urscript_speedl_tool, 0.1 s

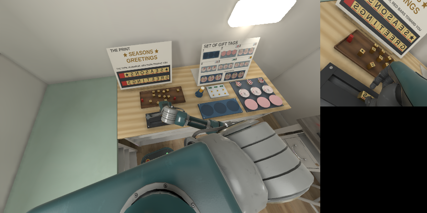R 15 670 285, 1 100 -1, -16 1 99, 8, tips 15 30 125, 16 62 126, 7 44 63, -10 42 56, -22 41 51. Base. Head -20 64. Camera 1521, 0 90 44, 100 0 0

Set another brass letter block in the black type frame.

speedl(in_tool([-0.104, 0.175, -0.030, -0.01, 0.02, -0.17]), a=5)
rq_move(209)
set_thumb([0.000, 0.000, 0.000])
set_index([0.000, 0.000, 0.000])
set_middle([0.000, -0.010, 0.010])
set_ring([0.000, -0.010, 0.000])
set_little([0.010, -0.010, 0.030])
set_base([0.000, 0.000, 0.00])
set_head([0.00, 0.00])
